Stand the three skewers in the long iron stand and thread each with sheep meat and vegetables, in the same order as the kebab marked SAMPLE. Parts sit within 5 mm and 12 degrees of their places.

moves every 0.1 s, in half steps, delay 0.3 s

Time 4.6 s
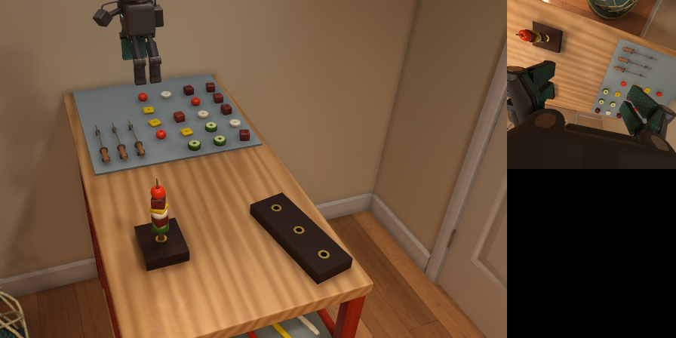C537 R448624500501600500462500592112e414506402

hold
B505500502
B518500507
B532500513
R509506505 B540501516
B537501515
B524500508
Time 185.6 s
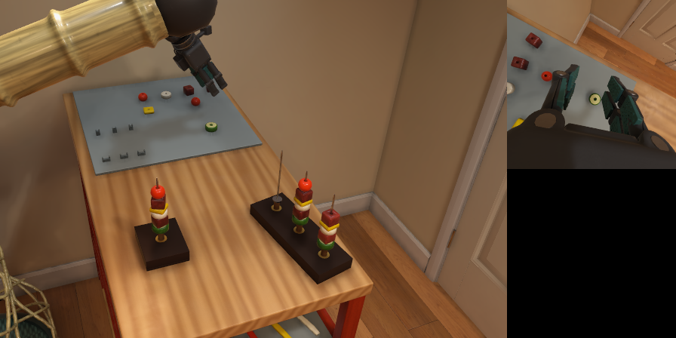C537 R477671583543586528555500417052e474573459

R471544566
R483532543
R492520520
hold
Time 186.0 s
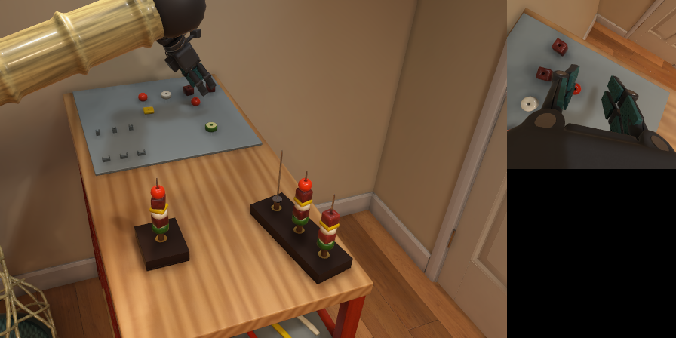C537 R469681601543586528555499417052e468582477

R499500502
hold
R500500500
R502500496
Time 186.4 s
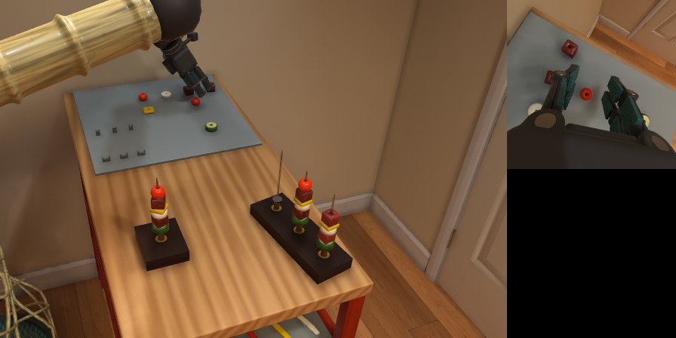C537 R468684604543586528555500417052e467584480

R502502496
R501514498
R500528500
R500536500
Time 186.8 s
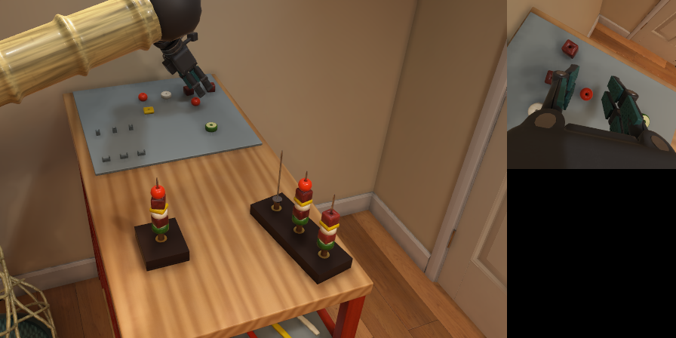C537 R468684604543586529555500417052e467584480

R500536500500502500500
R500526500
R500516500
hold
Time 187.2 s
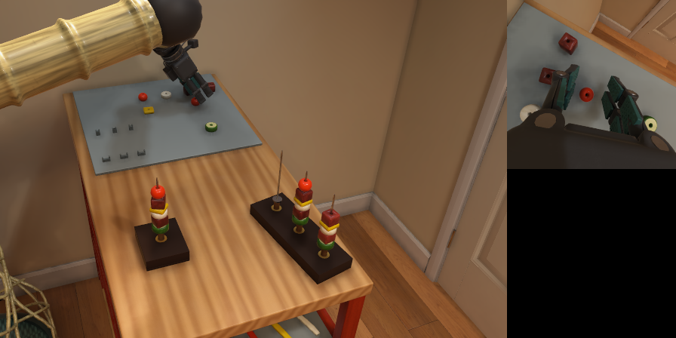C537 R468691603543586528555500416052e467588481

R498502499
R497500501500500500472
hold
R500500500
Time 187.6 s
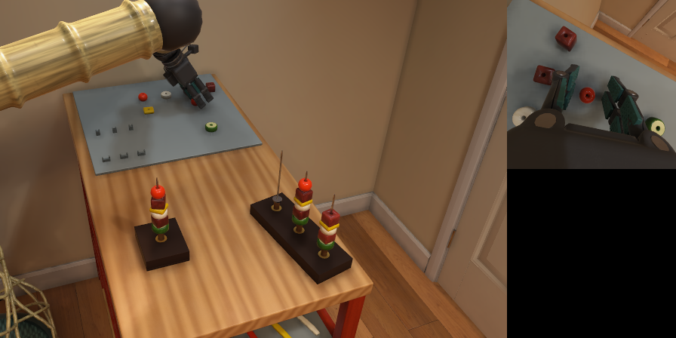C537 R468693603543586528555500416052e467590482

hold
hold
hold
hold
